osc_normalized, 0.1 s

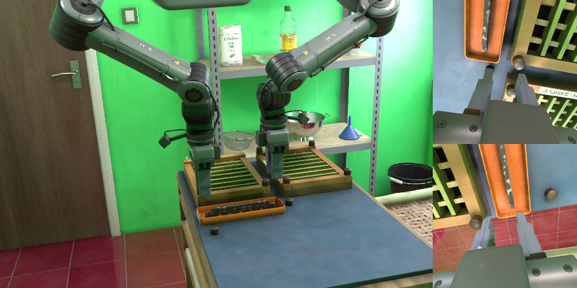R 317 -83 95, 0 -1 -100, 100 -1 0, 35. L 289 115 102, 0 0 -100, -100 1 0, 35. Base. Camera 1414 -254 594, -93 18 -33, 21 98 -5

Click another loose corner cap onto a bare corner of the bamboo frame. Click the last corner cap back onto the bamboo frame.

[0.133, 0.005, -0.036, 0.000, 0.000, 0.000, 0.26, 0.048, 0.050, -0.047, 0.000, 0.000, 0.000, 0.26, 0.000, 0.000, 0.000]
